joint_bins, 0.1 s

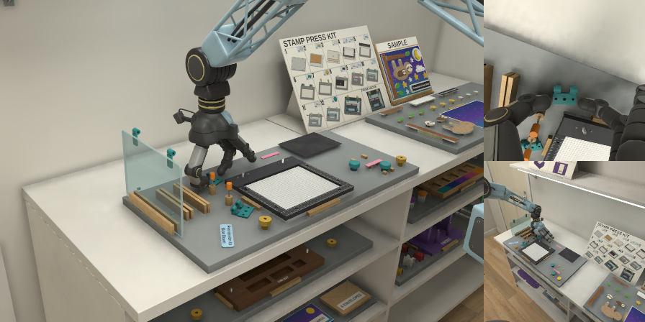R joints -46 55 -20 80 20 48 76, 727 426 881, 2 -3 -100, 56 -83 3, 44, tips 0 -34 158, 30 124 157, 0 33 160, -30 125 157. Torso joints 540. Base. Camera -283 802 1439, 83 -37 -43, -39 -92 3

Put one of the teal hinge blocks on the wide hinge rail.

128 129 128 128 128 127 128 74 128 128 128 128 128 128 128 128 128 128 128 128 128 128 128 128
